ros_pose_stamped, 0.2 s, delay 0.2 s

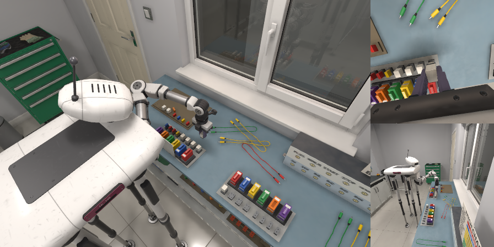R 573 -67 156, 1 1 -100, -1 -100 -1, 21. Base. Camera 6 -587 1127, 43 51 -75, 67 -73 -10
pose: {position: {x: 0.5727, y: -0.0675, z: 0.1564}, orientation: {x: -1.000, y: 0.004, z: -0.004, w: 0.006}}
gripper: {position: 0.0208}
base: {forward: 0.0000, left: 0.0000, turn_left: 0.000}

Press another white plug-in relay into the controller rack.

pose: {position: {x: 0.5252, y: -0.1863, z: 0.1560}, orientation: {x: -1.000, y: 0.005, z: -0.001, w: 0.001}}
gripper: {position: 0.0000}
base: {forward: 0.0000, left: 0.0001, turn_left: 0.000}
